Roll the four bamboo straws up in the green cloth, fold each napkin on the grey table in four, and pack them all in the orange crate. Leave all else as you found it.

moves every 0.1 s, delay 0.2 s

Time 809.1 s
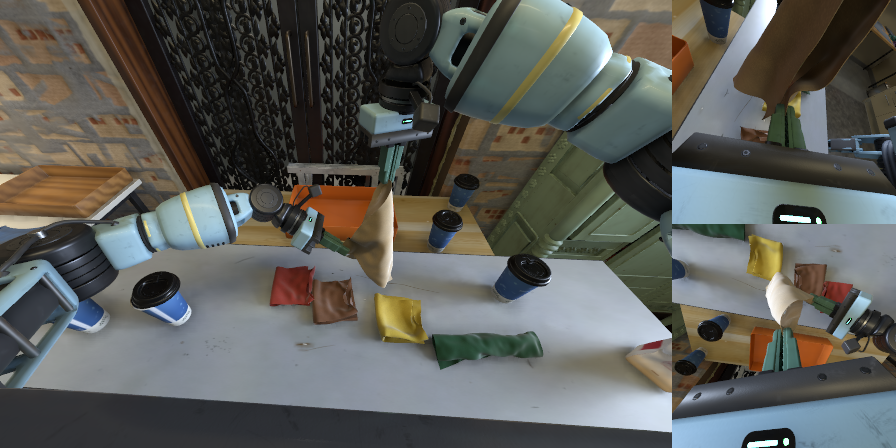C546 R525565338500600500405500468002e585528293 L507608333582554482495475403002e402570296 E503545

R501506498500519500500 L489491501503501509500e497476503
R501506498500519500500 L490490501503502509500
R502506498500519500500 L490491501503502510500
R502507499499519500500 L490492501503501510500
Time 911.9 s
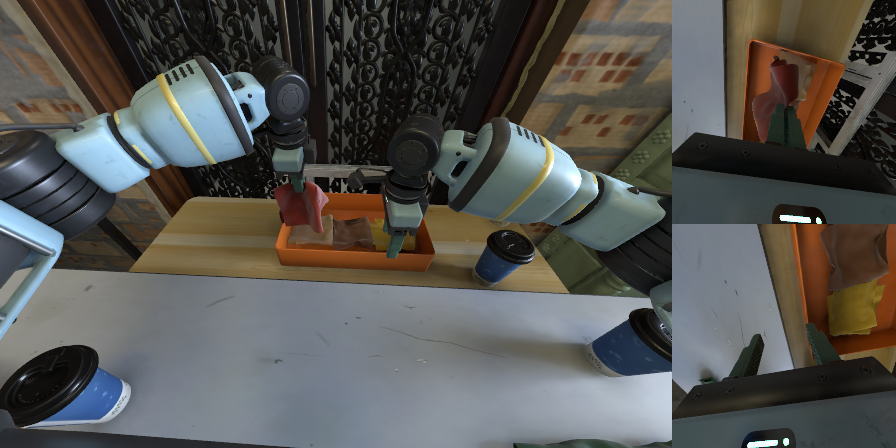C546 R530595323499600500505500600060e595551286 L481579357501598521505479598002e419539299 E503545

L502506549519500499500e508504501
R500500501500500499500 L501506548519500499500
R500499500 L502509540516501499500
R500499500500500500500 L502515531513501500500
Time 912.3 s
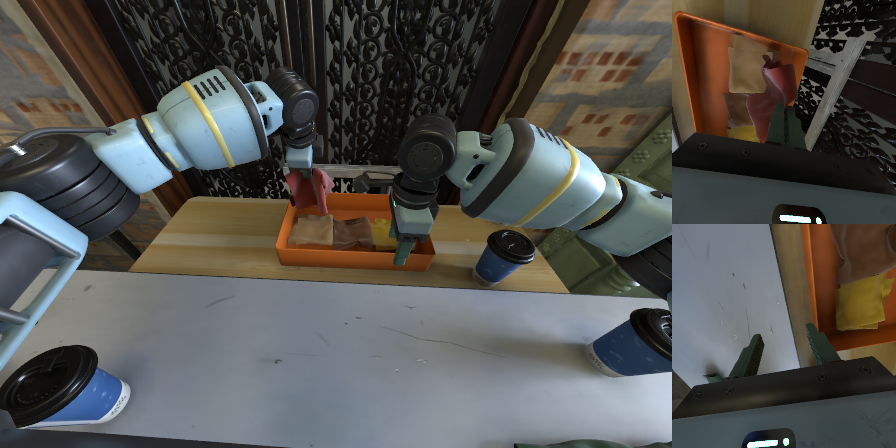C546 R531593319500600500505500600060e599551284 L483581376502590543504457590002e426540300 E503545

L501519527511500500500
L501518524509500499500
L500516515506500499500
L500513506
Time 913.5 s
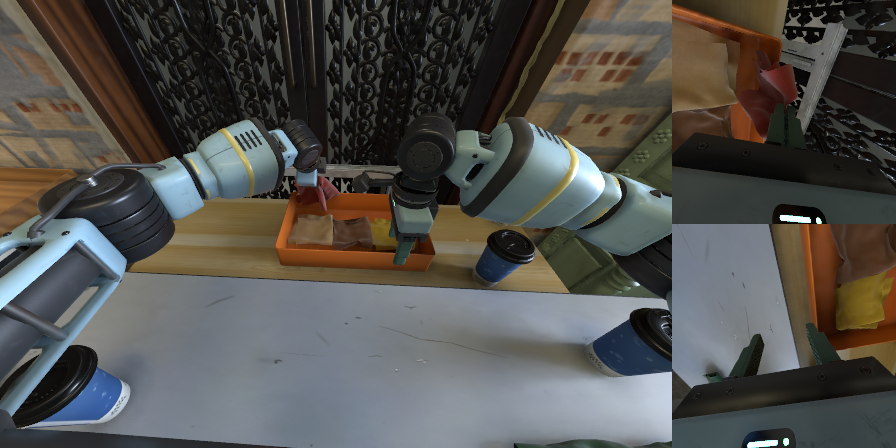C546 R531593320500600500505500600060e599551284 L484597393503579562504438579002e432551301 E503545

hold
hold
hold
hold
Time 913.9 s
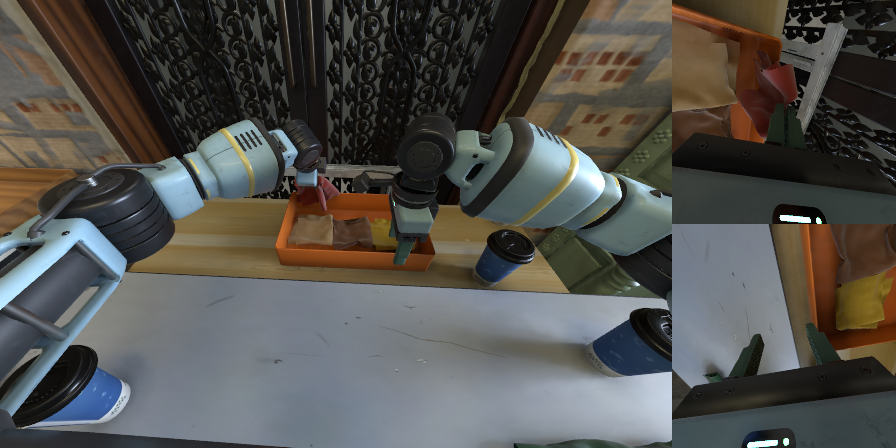C546 R531593320500600500505500600060e599551285 L484597393503579562504438579002e432551301 E503545

hold
hold
L505500502
L511501504501500500500
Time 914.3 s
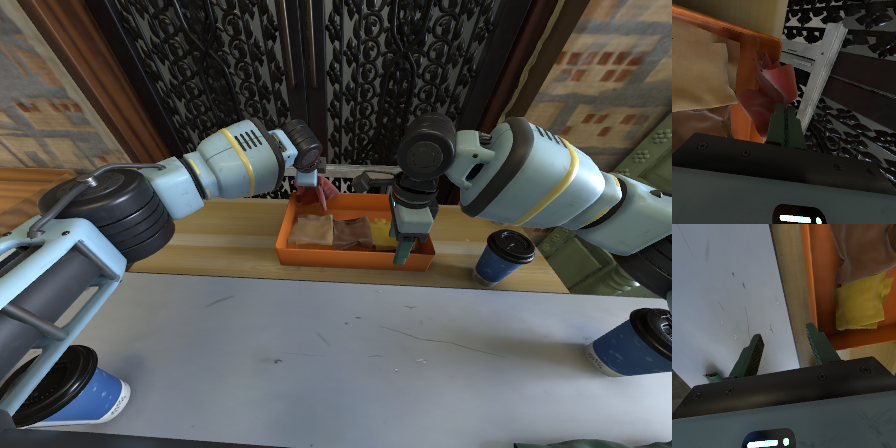C546 R531593320500600500505500600060e599551285 L484597393503579562504438579002e432551301 E503545

L515502504
L514501505
L513501505501500500500
L512502504
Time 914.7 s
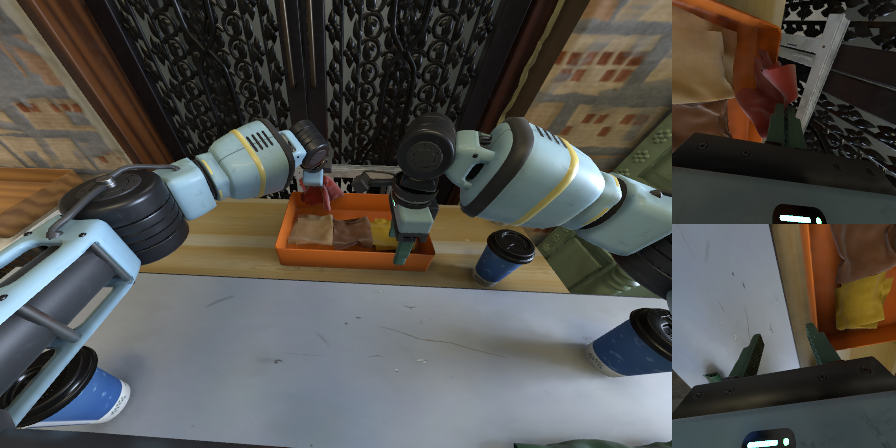C546 R531593320500600500505500600060e599551285 L489598394503578562504438578002e437552301 E503545

L506506502501500500500
L501510500
L497512498
L497511497
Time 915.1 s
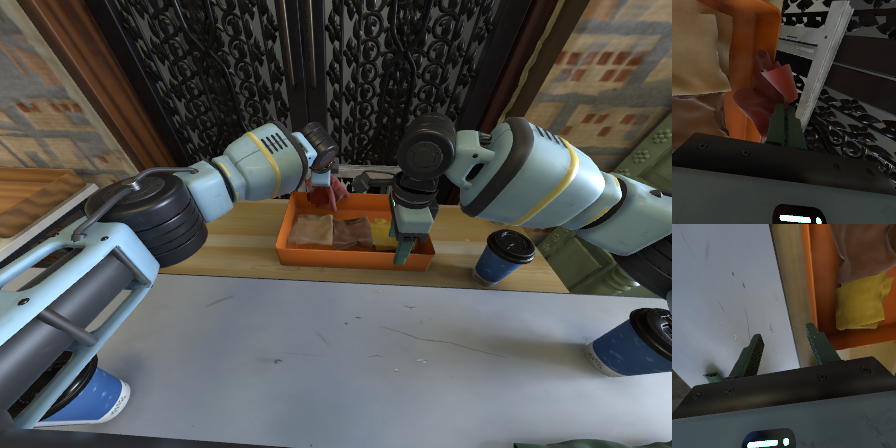C546 R531593320500600500505500600060e599551285 L492599395503578563504437578002e443553300 E503545

L494510495499500500500
L490511492497500500500
L488511490496500500500
L488511489496500500500e484500500
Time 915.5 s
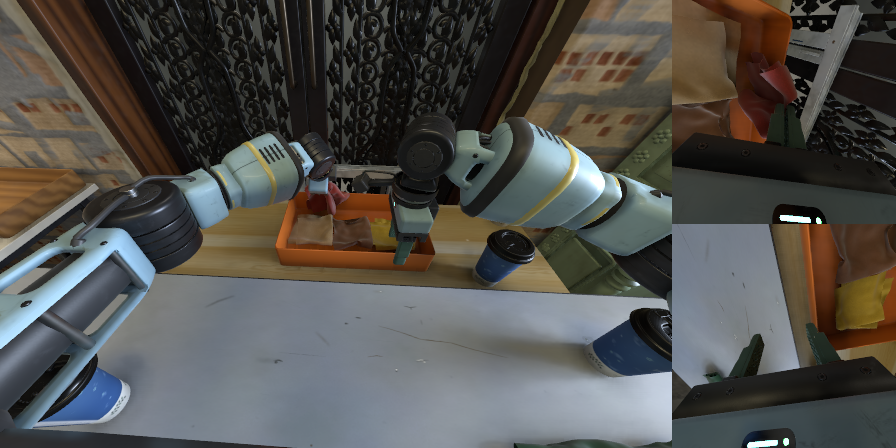C546 R531593320500600500505500600060e599551285 L490604394503578562504438578002e440555300 E503545

L489513486494500500500
L489515483492500500500
L493511488
hold
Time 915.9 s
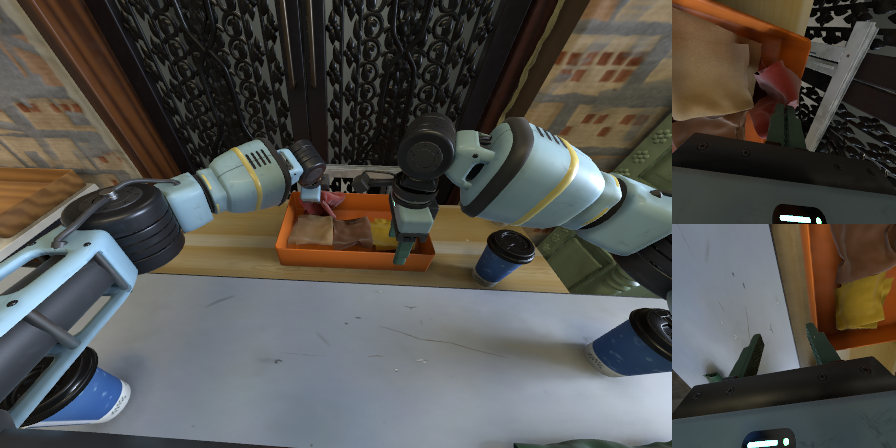C546 R531593320500600500505500600060e599551285 L485610388503583556504444583002e433556300 E503545

L500501499
hold
L500500500
hold
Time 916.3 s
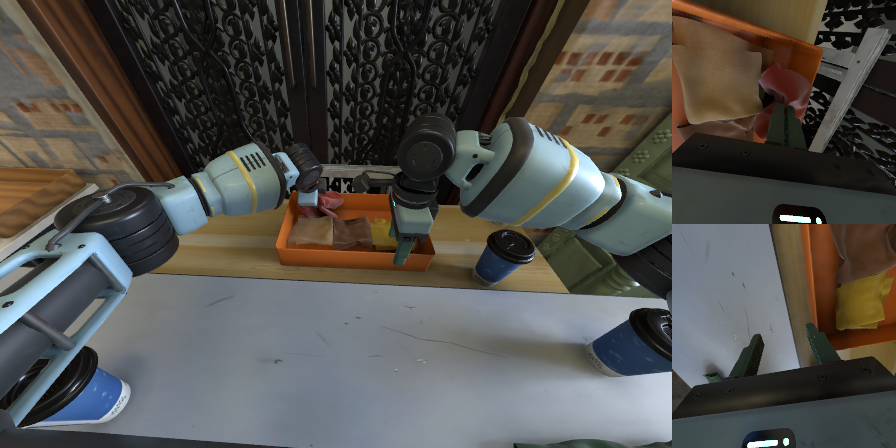C546 R531593320500600500505500600060e599551285 L484612386503585553504447585002e431557300 E503545

hold
hold
hold
hold
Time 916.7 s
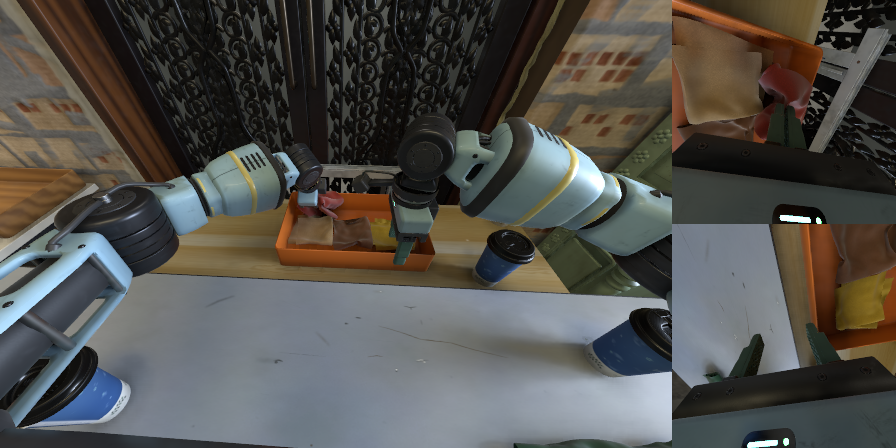C546 R531593320500600500505500600060e599551285 L484612386503585553504447585002e431557300 E503545

hold
L500505492496500501500
L501511485492500501500
L501513482490500500500
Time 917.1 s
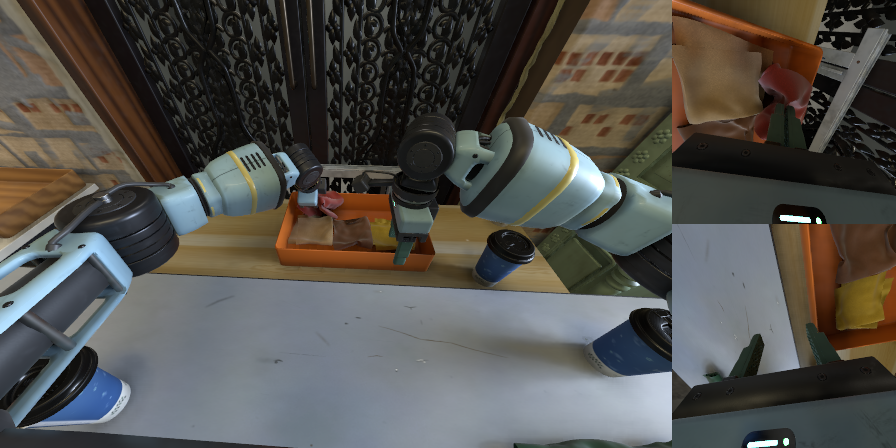C546 R531593320500600500505500600060e599551285 L484612386502585553504447585002e431557300 E503545

L501513481490500500500
L500514481490500501500
L501516482490500501500
L501516482490500500500
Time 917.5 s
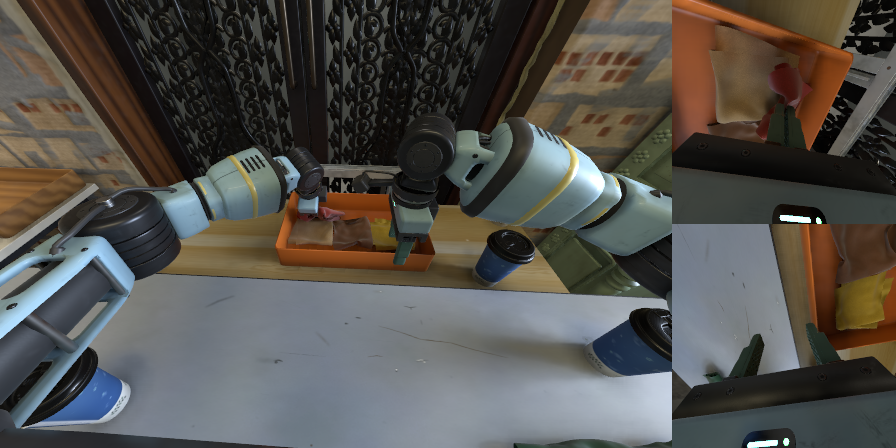C546 R531593320500600500505500600060e599551285 L485617378502592540504460592002e431559300 E503545

L501516482489500500500
L500515483489500501500
L500513484490500501500e506502500
L500513485491500501500
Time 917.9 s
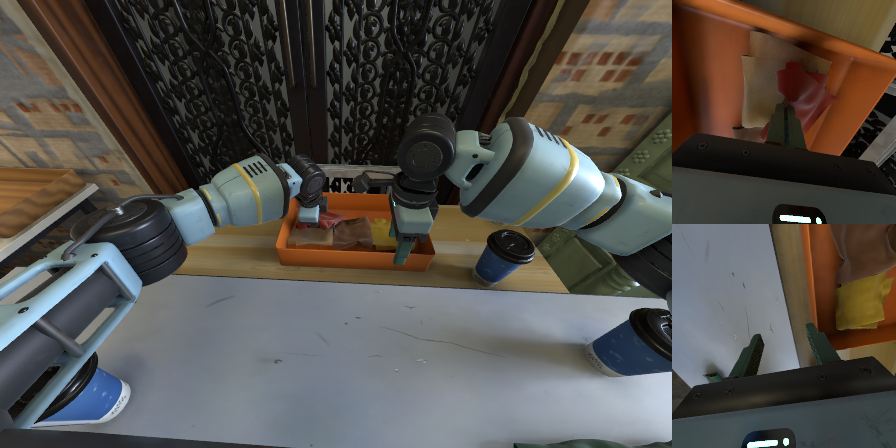C546 R531593320500600500505500600060e599551285 L485624370501597525505475597002e432562299 E503545

L500511486492500500500
L500507491494500500500
L499502497
hold
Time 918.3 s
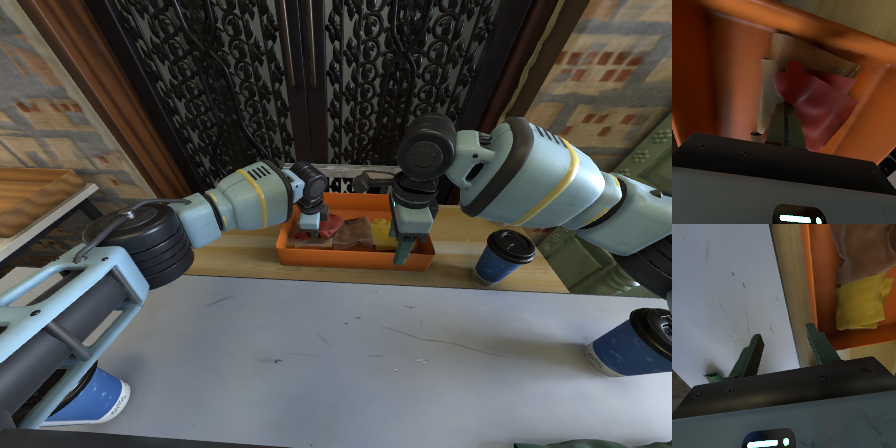C546 R531593320500600500505500600060e599551285 L485629364501599513505487599002e434564299 E503545

hold
L499493507503500500500
L499486513506500500500
L499482515507500500500
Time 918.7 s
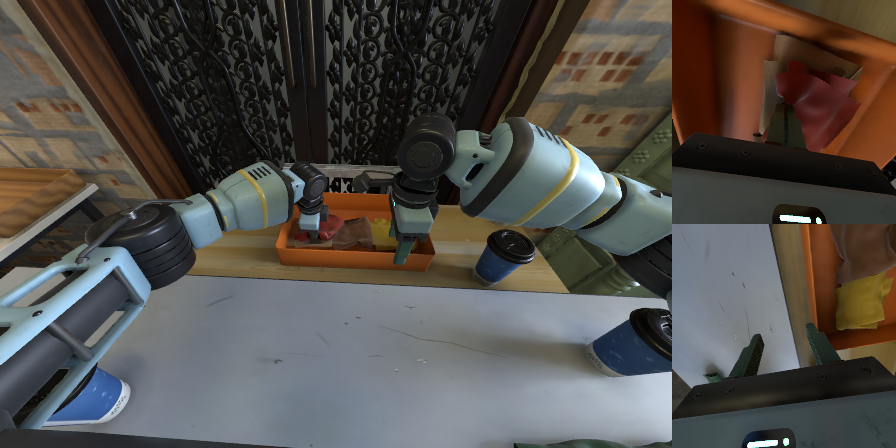C546 R531593320500600500505500600060e599551285 L485629364500599512505488599002e435564299 E503545

L499483515507500499500
L498480517507500499500
L497479517507499500500
L497478517507499500500
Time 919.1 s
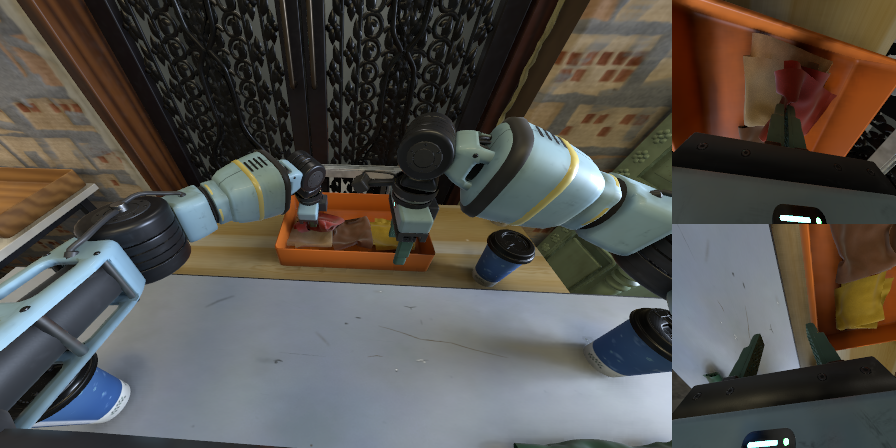C546 R531593320500600500505500600060e599551285 L484622370501597522505478597002e434561300 E503545

L497478517507500500500
L496479515506501500500
L496482513505500500500e499489501
L495482512504500499500e499489502
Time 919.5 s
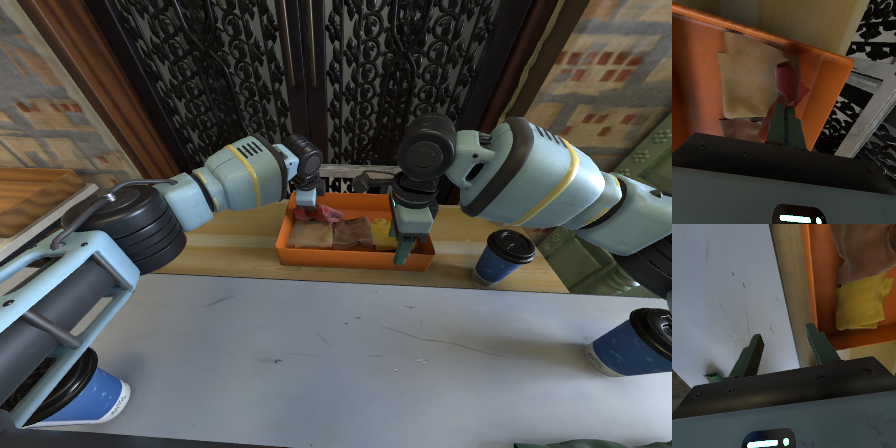C546 R531593320500600500505500600060e599551285 L483612378501595532505468595002e433557300 E503545

L496483510503500500500e500490501
L497489507502500500500
hold
hold
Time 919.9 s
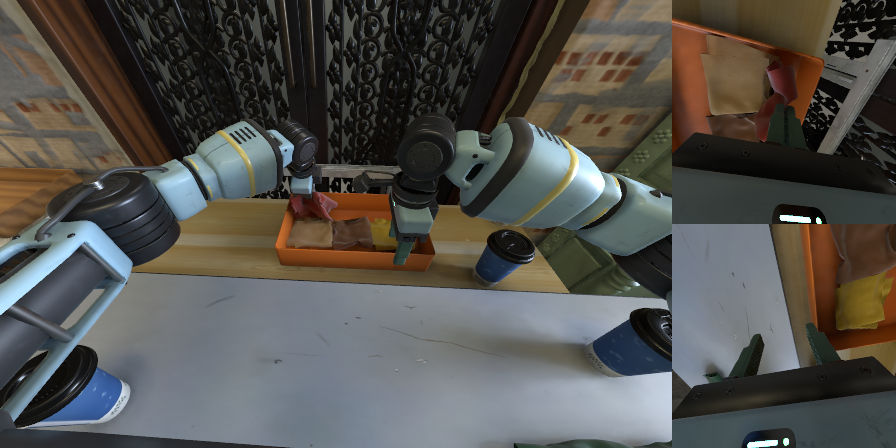C546 R531593320500600500505500600060e599551285 L481605382501593537505463593002e433552301 E503545

hold
hold
hold
hold
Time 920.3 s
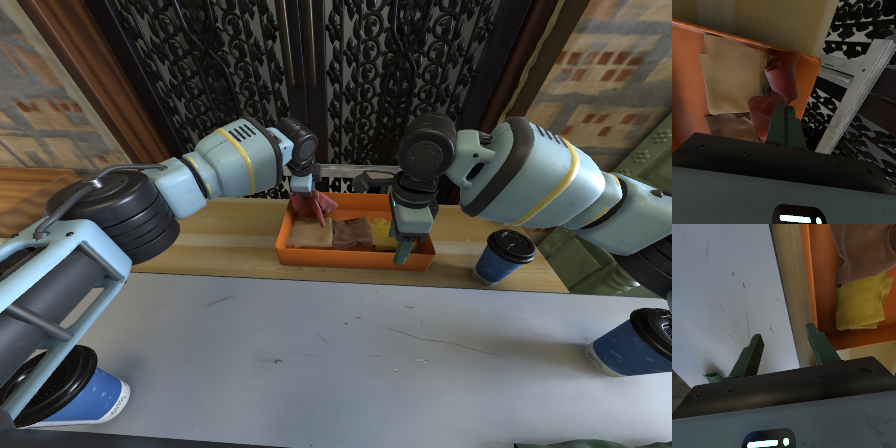C546 R531593320500600500505500600060e599551285 L481604383502593538505462593002e433552301 E503545

hold
hold
hold
hold
